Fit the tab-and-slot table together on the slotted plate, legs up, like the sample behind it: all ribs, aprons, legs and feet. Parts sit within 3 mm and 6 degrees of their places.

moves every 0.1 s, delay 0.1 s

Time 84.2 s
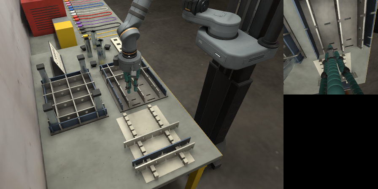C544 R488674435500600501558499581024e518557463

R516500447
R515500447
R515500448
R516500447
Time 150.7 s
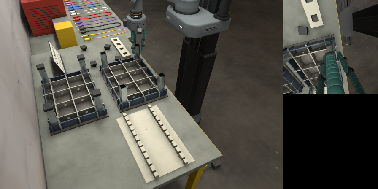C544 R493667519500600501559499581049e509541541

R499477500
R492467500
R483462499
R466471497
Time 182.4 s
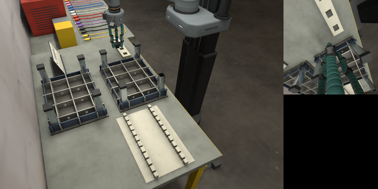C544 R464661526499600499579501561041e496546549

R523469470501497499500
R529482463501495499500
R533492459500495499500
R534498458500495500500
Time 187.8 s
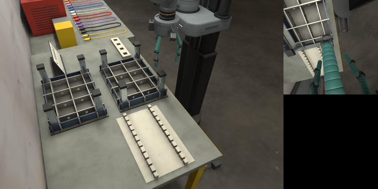C544 R524638449500600500559500581102e526543504

hold
hold
hold
hold
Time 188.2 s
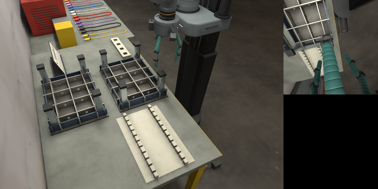C544 R524638449500600500559500581102e525543503

hold
hold
hold
hold
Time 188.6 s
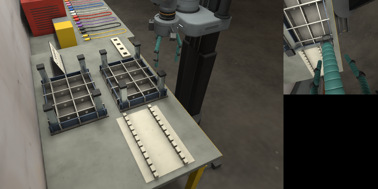C544 R524638449500600500559500581102e526543503

done
